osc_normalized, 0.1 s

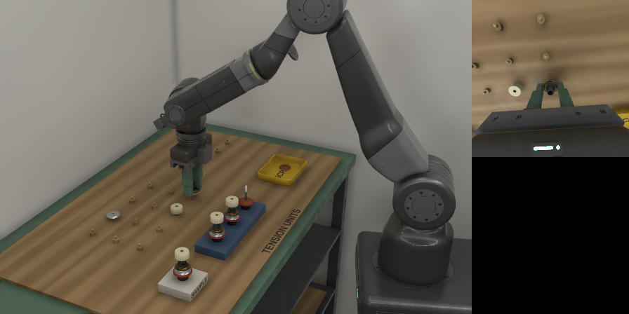R 557 -123 41, 0 0 -100, -35 -94 0, 29. Camera 285 1140 780, 12 -88 -46, -99 -14 0

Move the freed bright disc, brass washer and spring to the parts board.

[-0.001, 0.002, -0.009, 0.000, 0.000, 0.000, 0.66]
